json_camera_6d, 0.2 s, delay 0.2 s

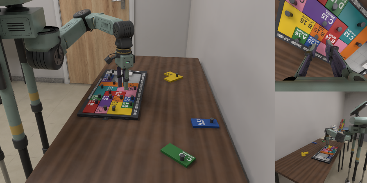R -60 -31 1055, -1 89 45, -45 -41 80, 28. Base. Camera 517, 1 -90 -44
{"arm": {"position": [-0.060, -0.031, 1.055], "rotation": [-0.893, 0.192, -0.408, -0.451, -0.406, 0.795], "gripper": 0.028}, "base": [0.000, 0.000, 0.000]}

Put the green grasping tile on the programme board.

{"arm": {"position": [-0.015, 0.011, 0.971], "rotation": [-0.986, 0.066, -0.156, -0.169, -0.435, 0.884], "gripper": 0.028}, "base": [0.000, 0.000, 0.000]}
